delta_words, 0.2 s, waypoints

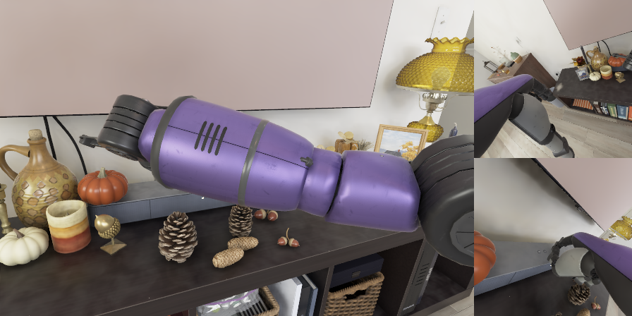R -92 365 637, 8 96 25, 45 -26 85, 0, tips 58 137 165, 49 194 212, 9 71 112, -17 66 103, -38 66 95. L -259 19 48, 0 100 0, 92 0 -38, 168, tips 26 19 216, 37 -182 218, 7 -183 219, -22 -184 213, -49 -181 180. Camera 424, 2 35 94, 100 -5 0

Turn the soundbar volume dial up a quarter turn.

R left 4 down 14 near 2 tipnear 5 cw 1 tipleft 1t500500501i501488504m500500500r500500500l500500501 L down 1 away 2 tipaway 0
